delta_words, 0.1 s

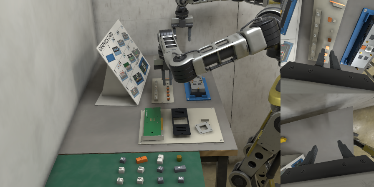R 184 602 1760, 0 100 0, 100 0 -4, 67. L 76 662 1369, 0 100 1, 100 0 -4, 17. Base. Camera 722, -3 46 89, 100 7 0

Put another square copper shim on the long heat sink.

R right 0 tipaway 0 L down 4 tipaway 0 open 3 B500500500
